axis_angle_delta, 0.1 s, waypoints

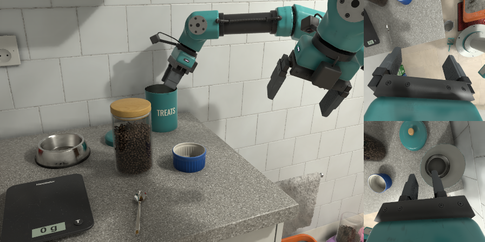R 891 -280 1079, 46 18 -87, 37 -93 0, 33. L 569 112 1177, 32 -29 -90, -95 -11 -30, 94. Camera 680 726 1374, 16 -91 -38, -99 -17 0

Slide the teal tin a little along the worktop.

right position: 0.9 0.7 -0.2; gripper: 2.9
